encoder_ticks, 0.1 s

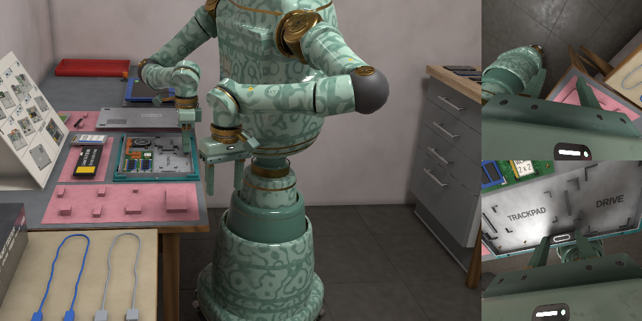R joints 53 21 -82 125 99 -132 -15, 279 -40 837, 0 0 -100, -34 -94 0, 49. L joints 56 81 -65 127 105 -97 -14, 349 360 895, 0 -1 -100, 100 0 0, 60. Torso joints 319. Base. Camera 853 1350 1446, -44 -80 -40, -89 46 5
2651,2283,1116,3472,3171,541,1873,49,2681,2967,1311,3495,3240,946,1885,60,319,0,0,2048

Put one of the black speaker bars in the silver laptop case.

2638,2286,1117,3466,3154,547,1857,46,2681,2967,1311,3495,3240,946,1885,60,319,0,0,2048
